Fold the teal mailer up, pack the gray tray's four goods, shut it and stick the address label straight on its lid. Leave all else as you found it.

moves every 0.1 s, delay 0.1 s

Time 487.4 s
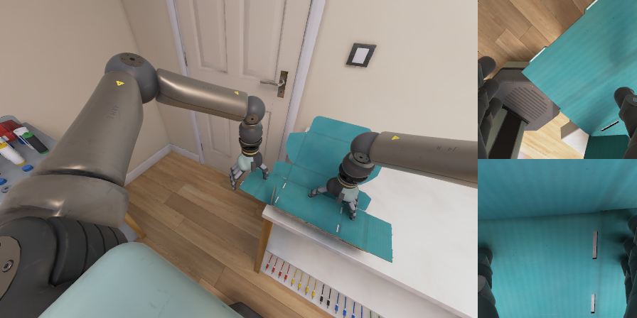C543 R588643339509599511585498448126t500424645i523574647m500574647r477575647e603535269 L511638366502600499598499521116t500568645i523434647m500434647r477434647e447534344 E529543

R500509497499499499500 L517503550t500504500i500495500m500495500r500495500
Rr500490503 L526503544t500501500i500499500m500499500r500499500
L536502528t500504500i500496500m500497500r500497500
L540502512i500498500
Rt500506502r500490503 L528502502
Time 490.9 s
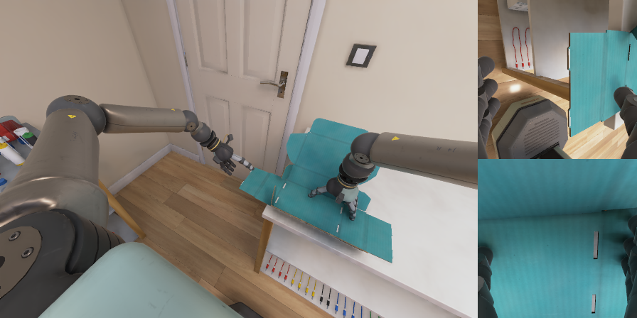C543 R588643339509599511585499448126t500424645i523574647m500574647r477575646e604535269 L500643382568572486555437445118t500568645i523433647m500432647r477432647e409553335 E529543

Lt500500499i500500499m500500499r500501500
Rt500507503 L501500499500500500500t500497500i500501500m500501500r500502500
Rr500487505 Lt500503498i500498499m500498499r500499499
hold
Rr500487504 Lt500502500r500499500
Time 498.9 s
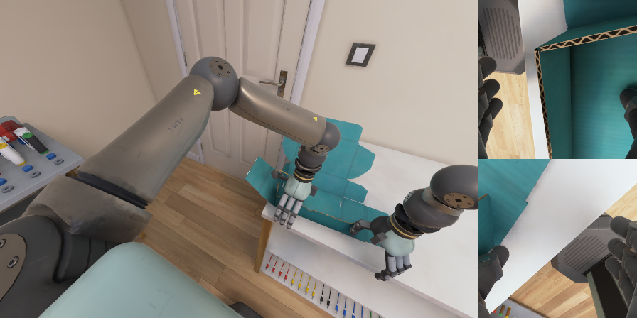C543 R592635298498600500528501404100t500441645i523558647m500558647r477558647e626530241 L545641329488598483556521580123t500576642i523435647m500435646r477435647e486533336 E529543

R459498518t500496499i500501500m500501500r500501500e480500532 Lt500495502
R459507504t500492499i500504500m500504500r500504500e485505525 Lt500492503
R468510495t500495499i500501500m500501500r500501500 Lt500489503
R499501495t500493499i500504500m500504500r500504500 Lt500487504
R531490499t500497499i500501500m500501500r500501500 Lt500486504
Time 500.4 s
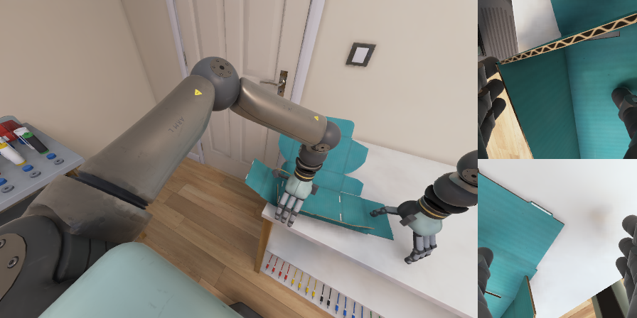C543 R626638310498600500528501404126t500426644i523569647m500570647r477570647e627536242 L546641330488598483556521580106t500564645i523440647m500440647r477439647e487533335 E529543

R525502542t500501501i500503500m500502500r500502500 L497506500t500492501i500503500m500503500r500503500
R517502543 L497506500t500492501i500503500m500503500r500503500
R508501529r500501500 Lt500492501i500503500m500503500r500503500
R501500511 Lt500492501i500503500m500504500r500503500
R500499500501501500500 Lt500492501i500503500m500504500r500504500
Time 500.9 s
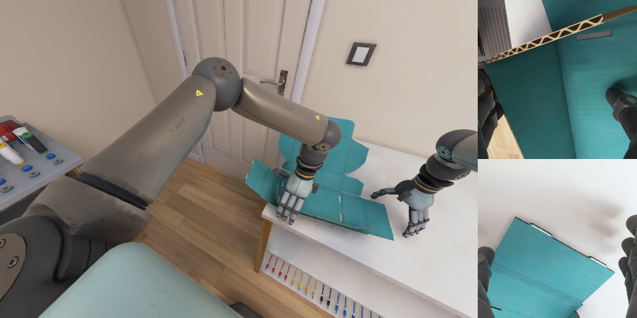C543 R634640326499600500528501404126t500426645i523572647m500572647r477572647e617541257 L546641331489598483556521580096t500558645i523444647m500444647r477443647e488533334 E529543

Lt500492501i500504500m500504500
Lt500491501i500504500m500503500r500504500
R498499500 Lm500503500
R486499506 L496506498i500503500r500503500
R470500513 L497506498t500490501i500503500m500503500r500503500
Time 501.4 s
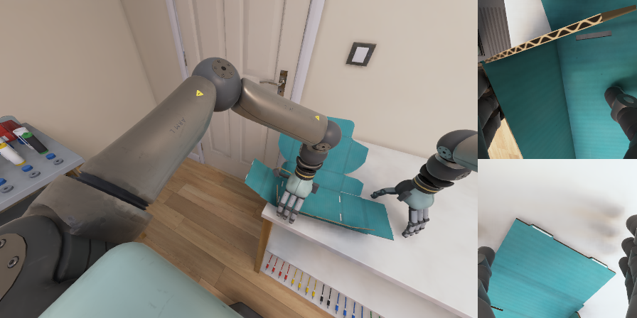C543 R632640327498600501528502404126t500427645i523572647m500572647r477572646e616541258 L546641331488598483556521580090t500557645i523448647m500449647r477448647e488533335 E529543

R464500501 L497506499m500503500
R469499477 L497506500t500490501i500503500m500503500r500503500
R473494465 L497506499t500491500
R471489466 L498507499t500491500i500503500m500502500r500502500
R466486480e505488489 L498507500t500490500i500505500m500504500r500503500
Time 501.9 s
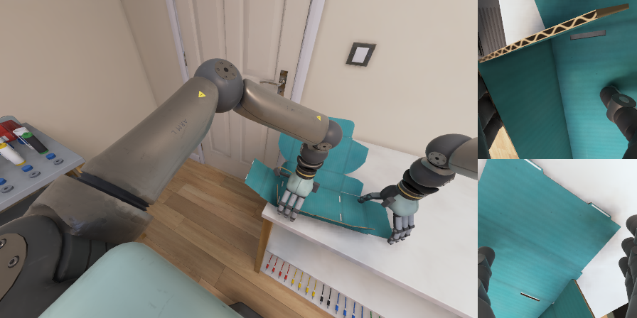C543 R615637318499600502528502404126t500427645i523572647m500572647r477572647e623537249 L547641333488598483556521580082t500552645i523450647m500452647r477451647e489534335 E529543

R460485494 L497507500t500491500i500505500r500504500
R459489510 L497507500t500491501i500505500m500504500
R462497522 L497507500497500502500t500491501i500505500m500504500r500504500
R470507529 L498507500t500491500i500505500r500504499
R480514531 L498507500t500492500i500506500m500504499r500504499
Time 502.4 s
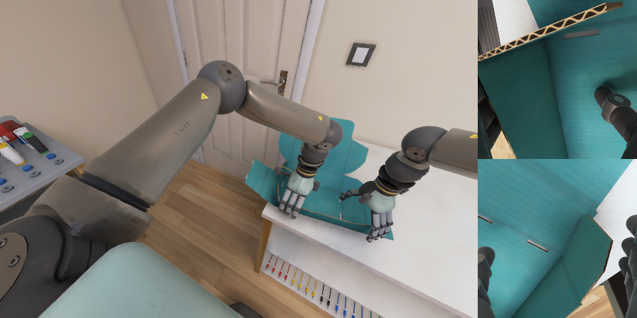C543 R596635324498600501528501404126t500427645i523572647m500572647r477572647e616535257 L549642334489598483556521580070t500545645i523455647m500457647r477456647e491535334 E529543

R496506510 L498507500t500491500i500507500m500505500r500505500
R511490480i500499500 L497507500t500491500i500507500m500506500r500505500
R527486466 L497506498t500491500i500507500m500506500r500506500
R537495467t500499500m500501500 Lt500491500i500507500m500506500r500506500
R537501475500507500500i500501500r500501500 L496506497i500506499m500505499r500505499
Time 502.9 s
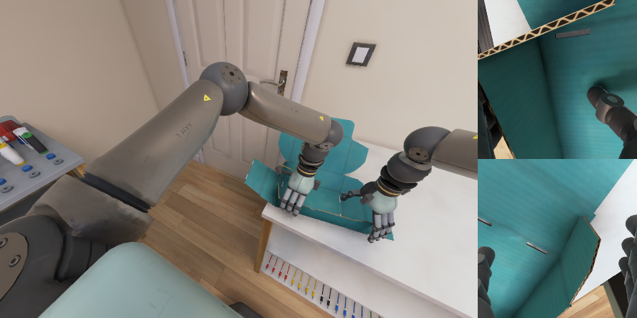C543 R605634317498600502528502404126t500426645i523572646m500572647r477572647e622535250 L549642335488598483556521580055t500537644i523463647m500465647r477464647e491535334 E529543

R529501481499518500500 Lt500492499i500506499m500505499r500505499
R517500490499523507500t500499500i500502500m500501500r500502500e511506484 Lt500494500r500503500
R507499500500521518500t500499500 Lt500496500i500505500m500501500
R501501510501516526500 Lt500499501
R498503517503511531500
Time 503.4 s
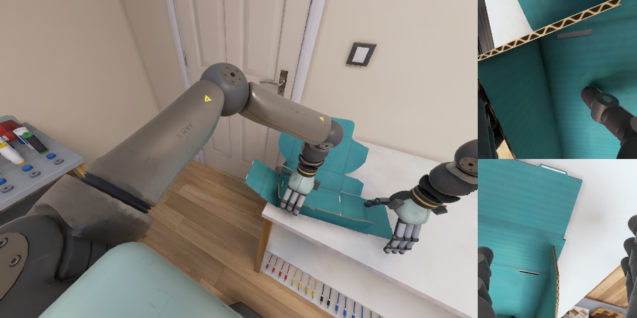C543 R613634314475597504493503400126t500425645i523574646m500574647r477574646e629540240 L549642335488598482555522580047t500533643i523465646m500469646r477468646e492535334 E529543

R497504520504509533500 Lt500500501i500503500
R497504521504508533500 Lt500501501r500499500
R496504521504507533500
R496505521504508533500 Li500502500
R497503515504506523500 Lm500499500
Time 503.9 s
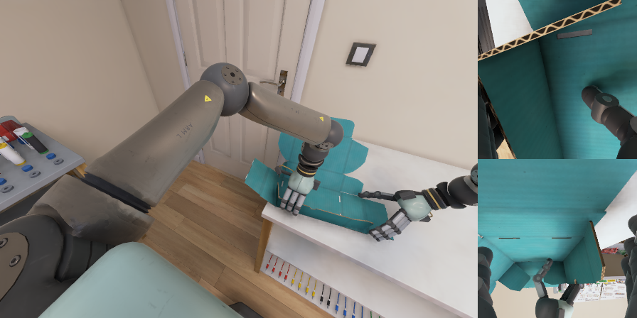C543 R611636325426564518477500403126t500424645i523574646m500574647r477574646e624558249 L549642335488598482555522580047t500533643i523465646m500469646r477467646e491535333 E529543

R498500506502503510500
hold
Lt500502501
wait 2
R498499499
hold
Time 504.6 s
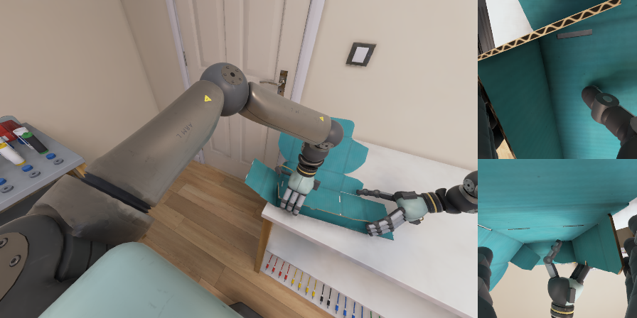C543 R611636327421557521474500403126t500424645i523574646m500574647r477574646e623561251 L549642335488598482555522580048t500533643i523465647m500468646r477467646e491535333 E529543

R498499499
hold
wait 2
R497500499 B500499501
R497500497 L495505497 B501497503
R497499496500501500500 L495505497498501502500 B502495504
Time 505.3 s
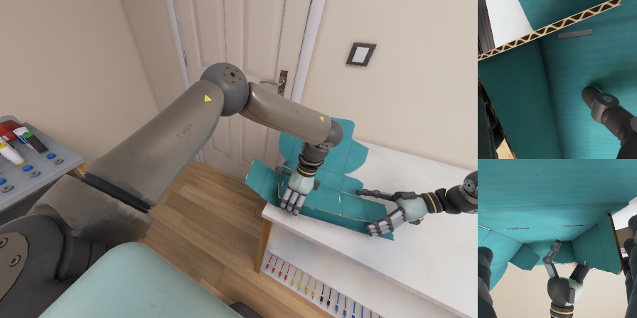C543 R611636326421557521474500403126t500424645i523574646m500574647r477574646e624561250 L549642335488598482556522580048t500534643i523465647m500468646r477467646e492535333 E529543

R497499496 L494505497498502502500 B502493506
R496500495500501500500 L494505497 B503492507
R495499494500502500500 L494505496498502501500 B504490509
R494499493500502500500 L493505496498503501500 B504489510
R494499493500502500500 L493505496498503501500 B504488511
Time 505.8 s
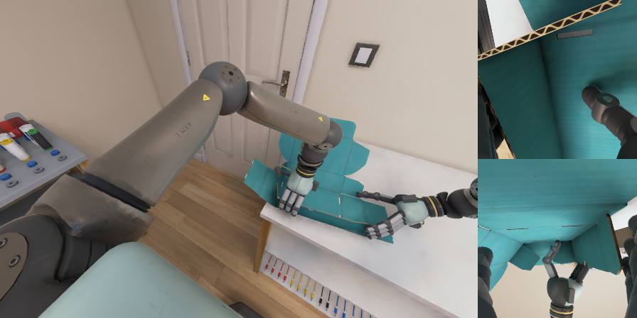C543 R609636324421557523471500404126t500424645i523574646m500574647r477574646e628563243 L548642334487598482558522578048t500534643i523465647m500468646r477467646e491535334 E529543

R494499492500503500500 L493505496498503502500 B504487511
R494499492500503500500 L493505496498503502500 B505486512
R494499492500502500500 L492505495498503502500 B505485513
R493500492500502500500 L492505496498503501500 B505485514
R493499492500503500500 L492505496498504501500 B505485513
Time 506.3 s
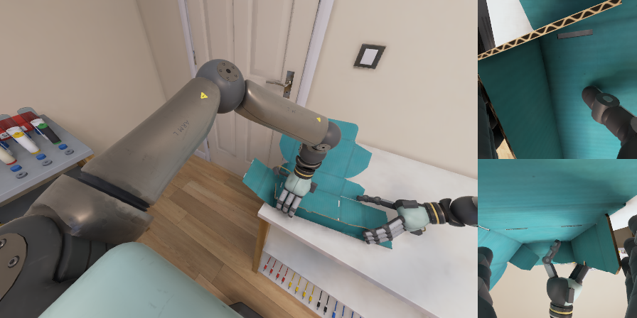C543 R606636320423557527467500406126t500424645i523574646m500574647r477574646e632565233 L545642333486598483562522576048t500534643i523465647m500468646r477467646e489534334 E529543

R493499491500503500500 L492505495498504502500 B506485513
R493499492500503500500 L492505495498503502500 B506485513
R493500492500502500500 L493505496498503502500 B505486514
R493499493500502500500 L493505496498503501500 B504486513
R493499493500502500500 L492505496498503501500 B504487511
